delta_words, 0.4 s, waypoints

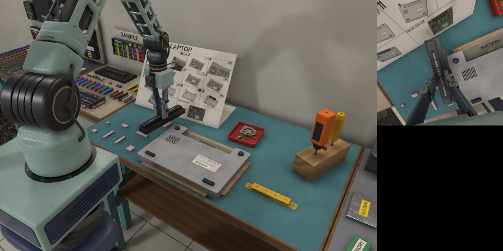R -114 618 1000, 0 100 1, 72 1 -69, 23. Base. Camera 709, -1 56 83, 100 2 0

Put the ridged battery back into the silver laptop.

R right 61 up 1 near 36 cw 29 close 23 B500500500
